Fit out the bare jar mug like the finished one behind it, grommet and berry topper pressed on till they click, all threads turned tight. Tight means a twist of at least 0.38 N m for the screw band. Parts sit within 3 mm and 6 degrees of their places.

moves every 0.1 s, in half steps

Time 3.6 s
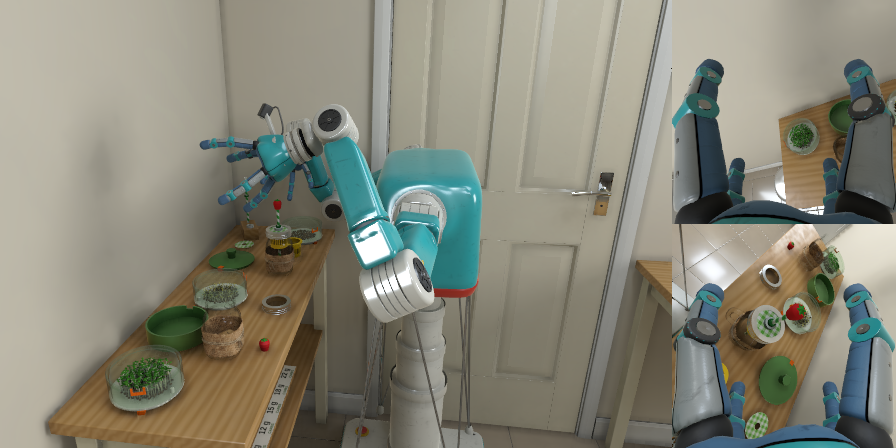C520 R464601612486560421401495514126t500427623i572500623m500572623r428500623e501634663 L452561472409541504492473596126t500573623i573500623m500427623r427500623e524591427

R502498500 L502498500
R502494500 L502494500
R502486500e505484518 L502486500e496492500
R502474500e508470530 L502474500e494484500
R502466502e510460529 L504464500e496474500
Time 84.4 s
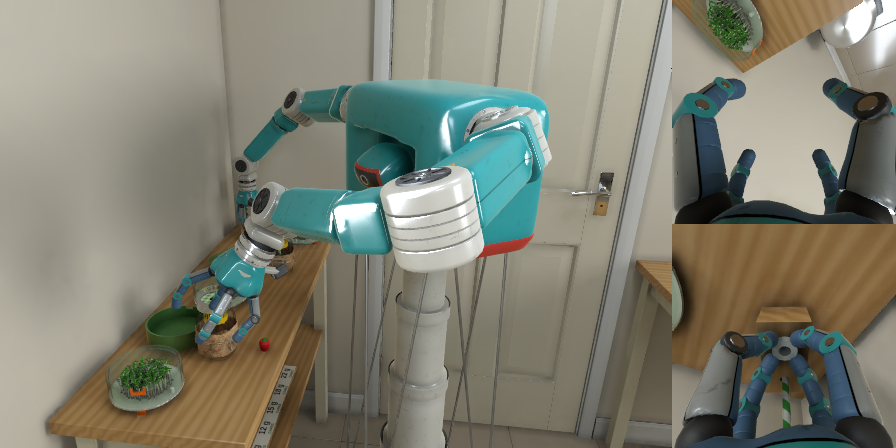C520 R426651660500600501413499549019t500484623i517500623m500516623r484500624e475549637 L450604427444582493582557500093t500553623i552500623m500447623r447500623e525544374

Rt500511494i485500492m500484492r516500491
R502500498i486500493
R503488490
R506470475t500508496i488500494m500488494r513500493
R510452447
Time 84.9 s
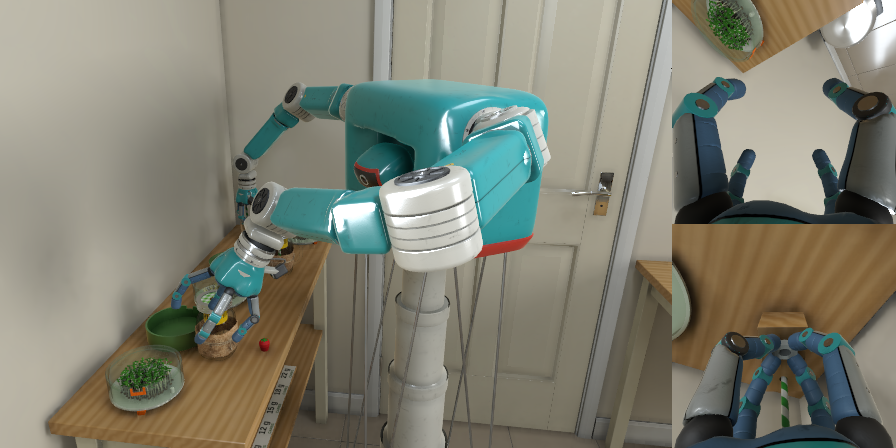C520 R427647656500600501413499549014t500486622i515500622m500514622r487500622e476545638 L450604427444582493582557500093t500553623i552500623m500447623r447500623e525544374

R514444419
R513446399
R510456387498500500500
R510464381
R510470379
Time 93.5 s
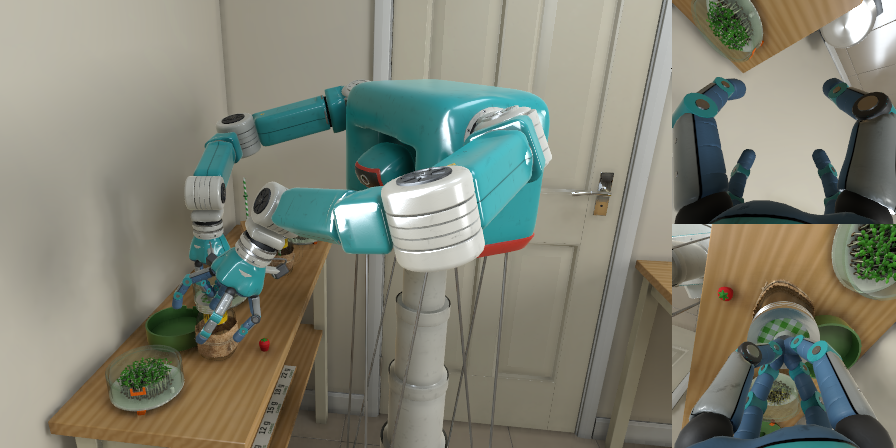C520 R435625489500600500413500549000t500495624i507500623m500506623r494500624e441556559 L450604427444582493582557500093t500553623i552500623m500447623r447500623e525544374

R502496500
R502494500
R502494500
hold
hold
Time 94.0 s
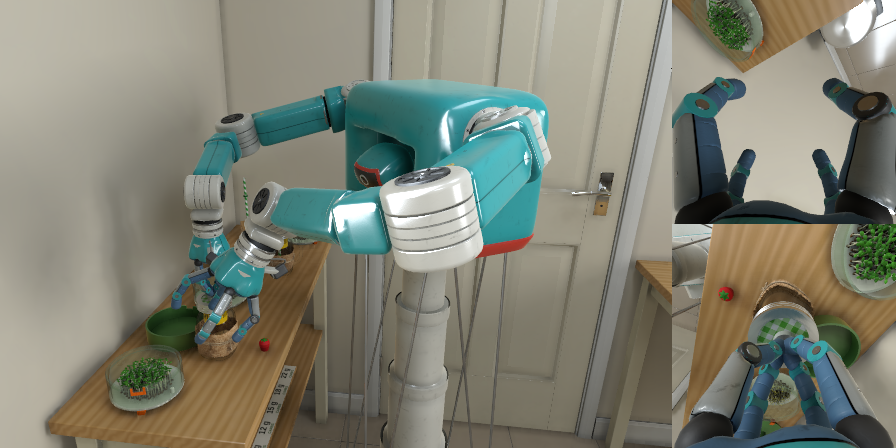C520 R435625489500600500413500549000t500495624i507500623m500506623r494500624e440556560 L450604427444582493582557500093t500553623i552500623m500447623r447500623e525544374

hold
Rt500510494i487500492m500486491r516500490
Rt500500497i498500496m500497496r504500495
Rt500488499i510500499m500511499r489500498
Rt500484500i515500500m500515500r484500499
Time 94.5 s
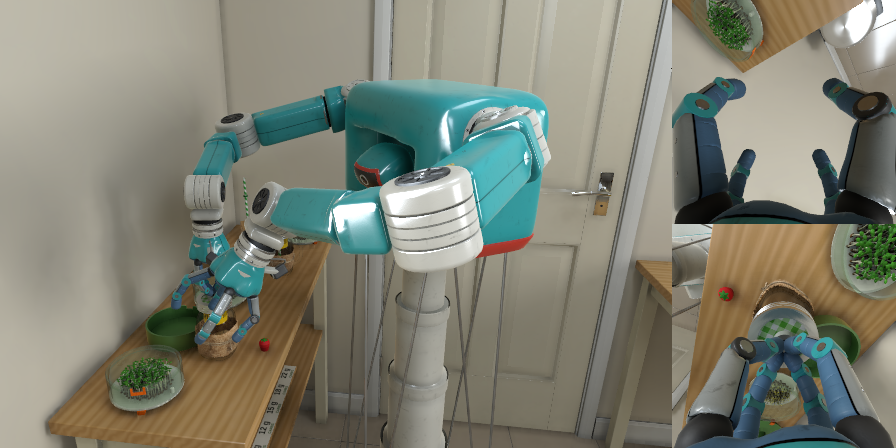C520 R435625489500600500413500549008t500489622i511500622m500510622r490500622e440556560 L450604427444582493582557500093t500553623i552500623m500447623r447500623e525544374

hold
Ri508500501r491500501
Rt500498500
hold
R502500502
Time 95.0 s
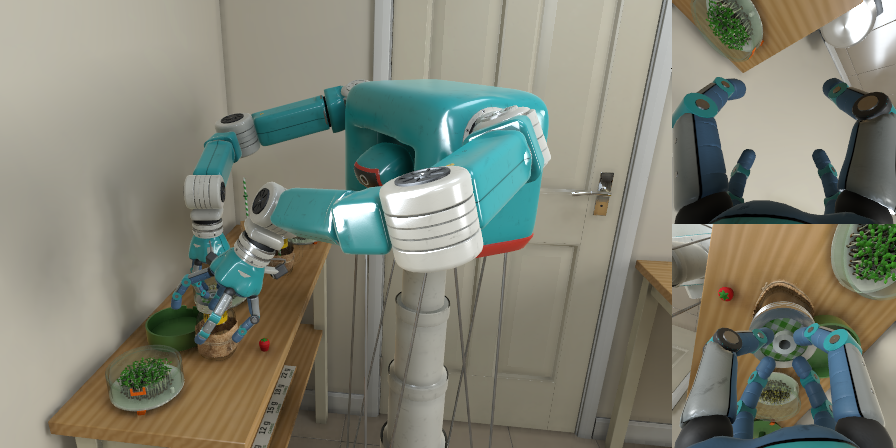C520 R435625489500600500413500549029t500478623i521500623m500521623r479500623e440556560 L450604427444582493582557500093t500553623i552500623m500447623r447500623e525544374

R502506502
R502512502e500498496
R502512500e502502496
hold
R502500500
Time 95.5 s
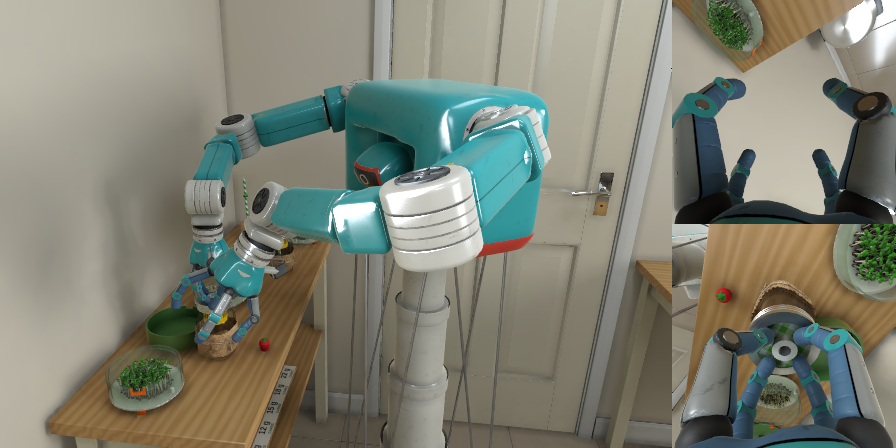C520 R435627489500600500413500549029t500478623i521500623m500521623r479500623e441556559 L450604427444582494582557500093t500553623i552500623m500447623r447500623e525544374

hold
hold
Rt500505500i496500500m500495500r505500500
hold
Rt500505500i496500500m500494500r505500500
Rt500505500i495500500m500494500r505500500
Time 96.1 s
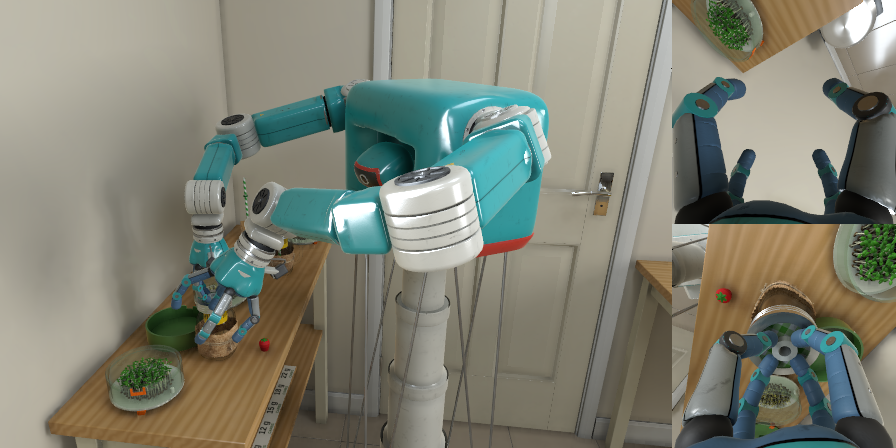C520 R435627489500600500413500549021t500483624i518500623m500517624r483500623e441556559 L450604427444582493582557500093t500553623i552500623m500447623r447500623e525544374

Rt500501500i499500500m500499500r505500500
Rt500502499i497500499m500496498r503500499
Rt500506497i492500496m500490495r508500496
Rt500510495i486500493m500485492r513500493
Rt500511494i485500492m500484491r514500492
R502496502m500484492
R502494502t500510495
R502492500
R502490500
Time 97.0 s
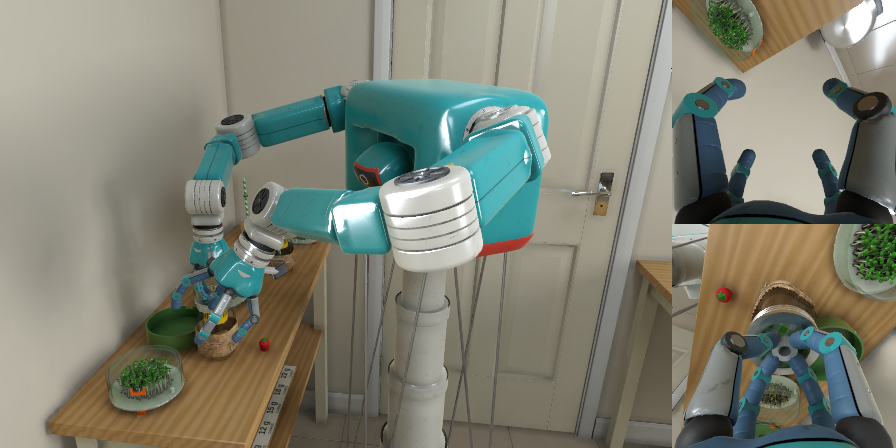C520 R435627489500600500413500549018t500484623i516500623m500516623r485500623e441556559 L450604427444582493582557500093t500553623i552500623m500447623r447500623e525544374

hold
hold
hold
Rt500505498i493500497m500492497r507500497
Rt500499500i500500501m500500501r501500500
Rt500499500i502500500m500501500r499500500
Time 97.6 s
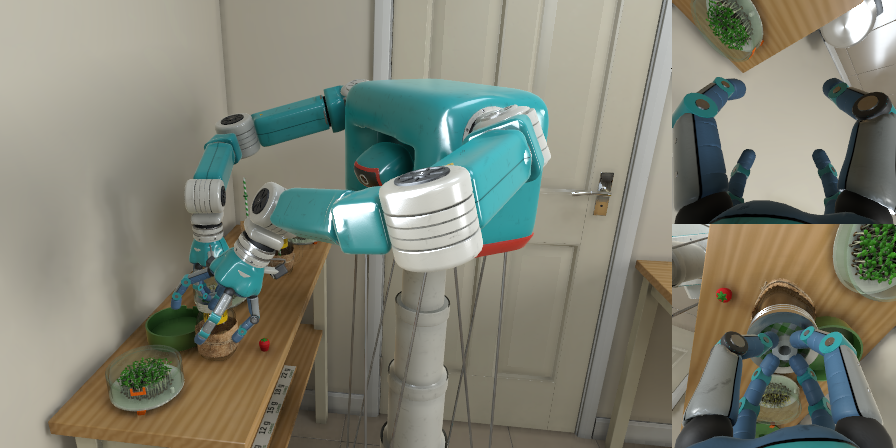C520 R435627489500600500413500549020t500484623i517500623m500517624r484500623e441556559 L450604427444582493582557500093t500553623i552500623m500447623r447500623e525544374

Rt500497499i503500499m500502499r497500499
Rt500497499i503500499m500504499r496500499
Rt500493500i507500500m500508500r492500500
hold
Ri503500501
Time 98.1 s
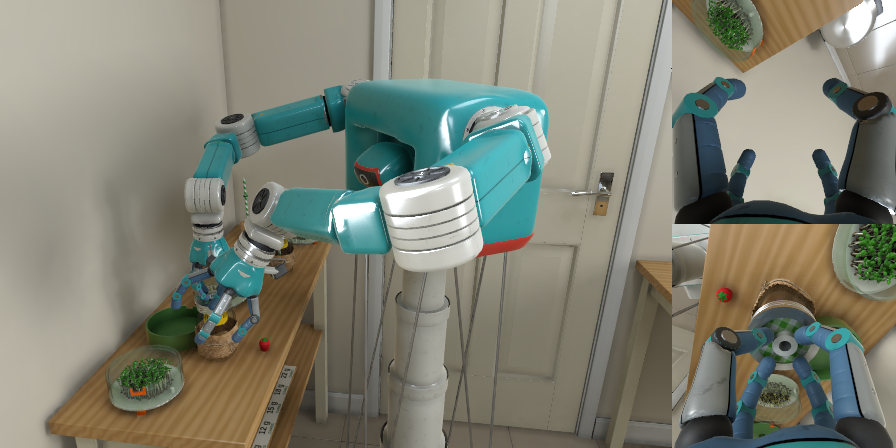C520 R435626489500600500413500549033t500477623i524500623m500523623r478500623e441556559 L450604427444582493582557500093t500553623i552500623m500447623r447500623e525544374

Ri501500500
hold
R500490502
R500472504
R498456522496500504500
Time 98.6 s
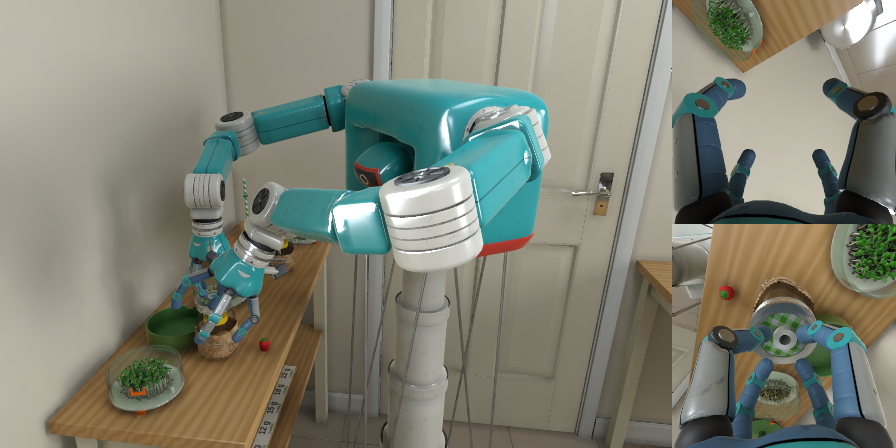C520 R435623490500600499413500549036t500475623i524500623m500525624r476500623e440555560 L450604427444582494582557500093t500553623i552500623m500447623r447500623e525544374

R492448555489500513500
R488452579481500521500
R486464589478502530500
R486476587478502536500
R488482585479500538500e524480615
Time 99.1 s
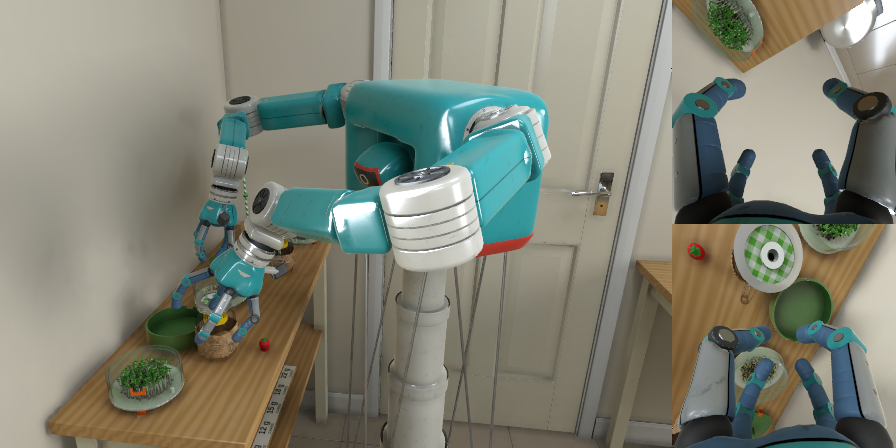C520 R430614511474595482415486551036t500475623i524500623m500525624r476500623e440548588 L450604427444582494582557500093t500553623i552500623m500447623r447500623e525544374

R488486587483500539500
R486486591489504539500
R485486597496504532500
R481486606506504524500
R478488610513506515500e548460577
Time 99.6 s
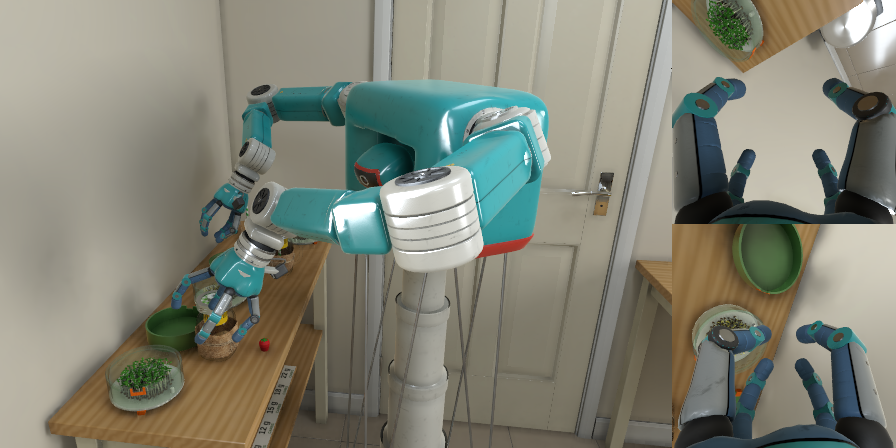C520 R425610537447583480424464553036t500475623i524500623m500525624r476500623e452544614 L450604427444582493582557500093t500553623i552500623m500447623r447500623e525544374

R478488612517508509500e549456565
R480486614519508507500e552452560
R484486613518508505500
R484486615518508503500
R488488615518508501500
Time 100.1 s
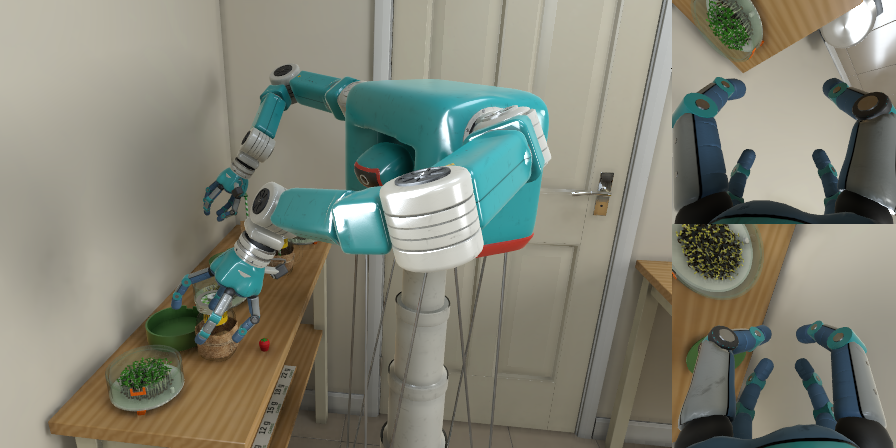C520 R420607569442582498429452552036t500475623i524500623m500525624r476500623e467531631 L450604427444582494582557500093t500553623i552500623m500447623r447500623e525544374

R490488617520508499500
R492488617520508499500
R494486617518508499500
R498486616518508497500
R500486616518506495500
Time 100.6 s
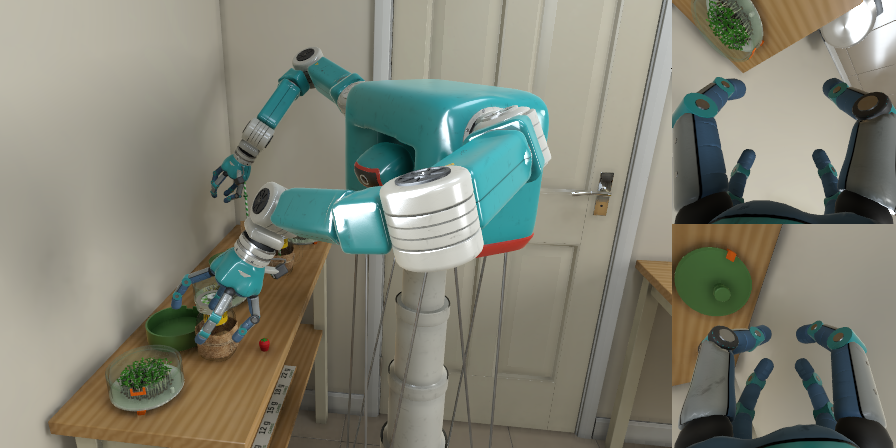C520 R418604601445582516432445547036t500475623i524500623m500525624r476500623e483520639 L450604427444582493582557500093t500553623i552500623m500447623r447500623e525544374

R502486618516506495500
R504488618514506493500
R506488616511506489500
R508488612507506479500
R505488606498506470500
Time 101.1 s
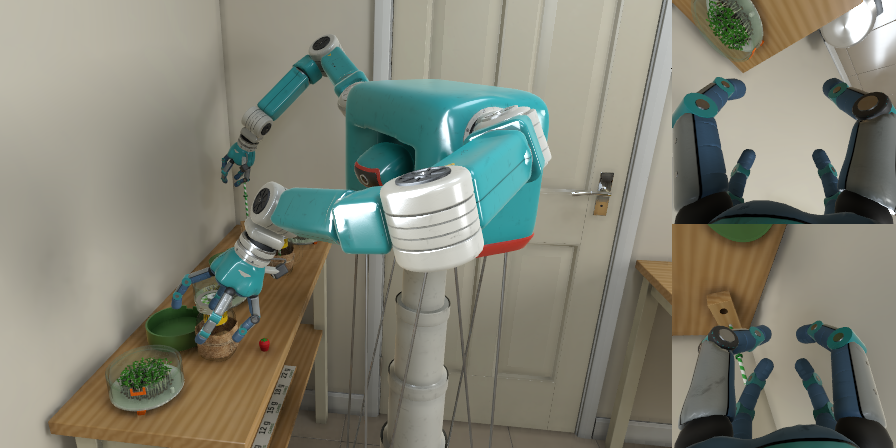C520 R420601633457586527427450546036t500475623i524500623m500525624r476500623e496512641 L450604427444582493582557500093t500553623i552500623m500447623r447500623e525544374

R503490600489504465500
R504492592483502461500
R504496588479502461500
R504500590475500462500
R504506590476500468500
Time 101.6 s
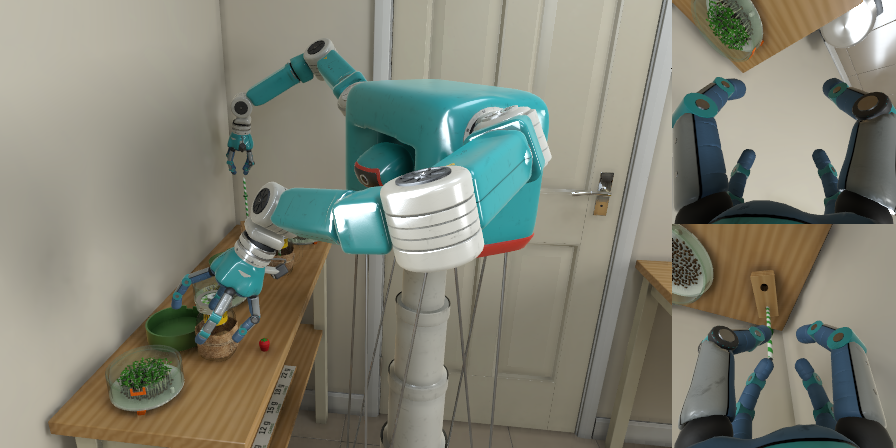C520 R422601658490599509417487554036t500475623i524500623m500525624r476500623e492514641 L450604427444582493582557500093t500553623i552500623m500447623r447500623e525544374

R504516586478500475500
R505524568485500485500
R503528540493500492500
R501520518
R500508506
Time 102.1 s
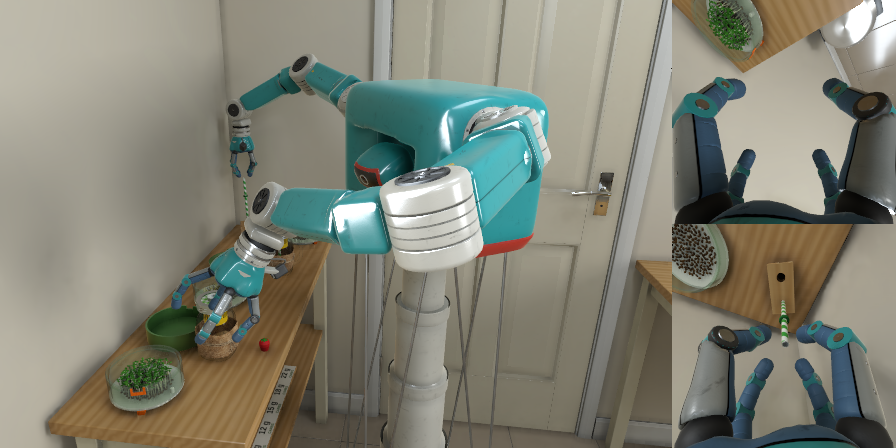C520 R422607669500600500416501554036t500475623i524500623m500525624r476500623e481525639 L450604427444582493582557500093t500553623i552500623m500447623r447500623e525544374

hold
hold
R500510504504500500500t500504500i496500500m500495499r504500500
R499524508508500499500t500505500m500494499
R498538506t500505500i495500500m500494500r504500500
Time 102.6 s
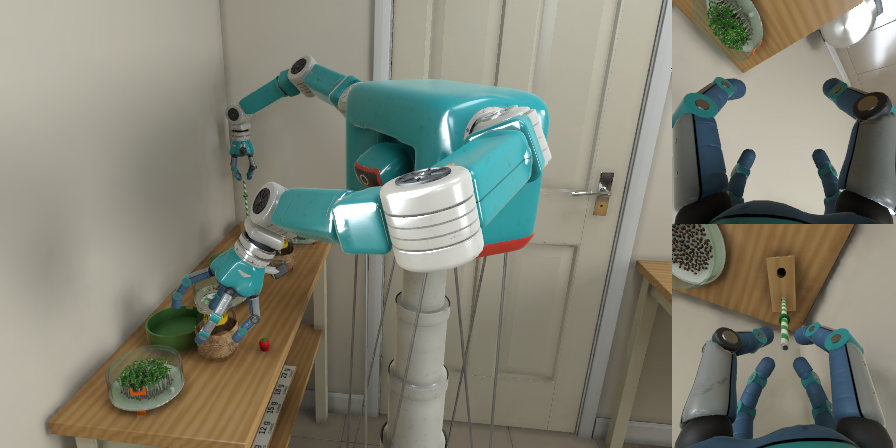C520 R422611670501600503416499554029t500479623i522500623m500521623r479500623e480526639 L450604427444582493582557500093t500553623i552500623m500447623r447500623e525544374

R500544502t500502499i497500499m500497499r503500499
R502544500t500505498i492500497m500492497r508500497
R502538500t500502499i498500499m500497499r502500499
R502526500t500505499i494500498m500493498r506500498
R502514500t500507497i491500496m500491496r509500496
